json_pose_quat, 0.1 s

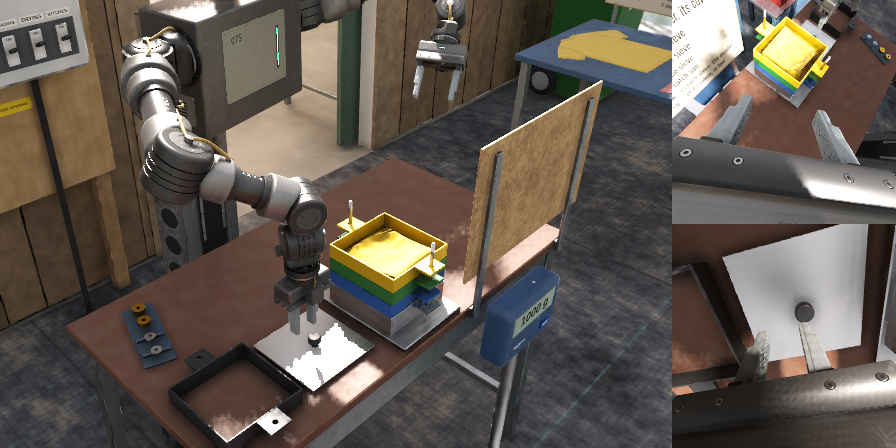R 502 -324 93, 0 0 -100, 17 99 0, 35. L 488 210 399, 20 -67 -71, -96 -28 0, 71. Base. Camera 1163 -1184 1049, -47 69 -55, 82 57 1
{"right": {"position": [0.502, -0.324, 0.093], "rotation": [0.000, -0.083, -0.997, -0.002], "gripper": 0.035}, "left": {"position": [0.488, 0.210, 0.399], "rotation": [0.228, 0.740, -0.555, 0.304], "gripper": 0.071}, "base": [0.000, 0.000, 0.000]}

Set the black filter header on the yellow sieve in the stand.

{"right": {"position": [0.501, -0.329, 0.094], "rotation": [0.000, -0.083, -0.997, -0.001], "gripper": 0.034}, "left": {"position": [0.487, 0.209, 0.399]}}
